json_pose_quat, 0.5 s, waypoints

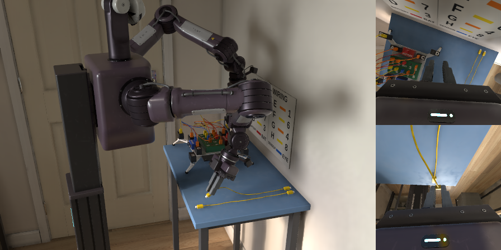R 310 -163 71, -51 -3 -86, 5 -100 0, 12. L 567 63 264, 27 3 -96, 10 -100 0, 19. Base. Camera -170 -1166 789, 34 86 -38, 93 -37 -2
{"right": {"position": [0.310, -0.163, 0.071], "rotation": [0.007, 0.964, 0.026, -0.263], "gripper": 0.012}, "left": {"position": [0.567, 0.063, 0.264], "rotation": [0.006, -0.989, -0.048, -0.139], "gripper": 0.019}, "base": [0.000, 0.000, 0.000]}

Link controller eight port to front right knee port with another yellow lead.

{"right": {"position": [0.336, -0.210, 0.080], "rotation": [0.005, 0.980, 0.194, -0.028], "gripper": 0.000}, "left": {"position": [0.597, -0.075, 0.178], "rotation": [-0.019, -0.947, 0.059, -0.315], "gripper": 0.021}}
